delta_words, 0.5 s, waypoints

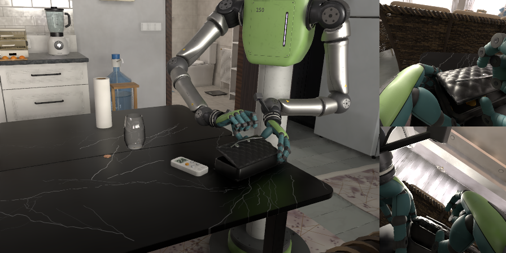R 215 370 1054, 54 53 -65, 34 -85 -41, 27, tips 16 19 106, 16 77 108, 6 43 75, -10 40 66, -21 39 60. L 264 435 1054, -52 70 -49, -59 12 80, 96, tips 16 14 122, 23 -111 122, 5 -100 126, -12 -95 121, -28 -96 107. Camera 1223, 1 31 95, 100 -2 0

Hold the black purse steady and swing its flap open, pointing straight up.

R right 5 up 24 near 26 tipaway 7 tipright 2 open 2t500497500i500500500m501500500r500500500l500499500 L left 1 down 2 away 1 tipaway 0 close 6t493472502i497536507m502523499l500500500
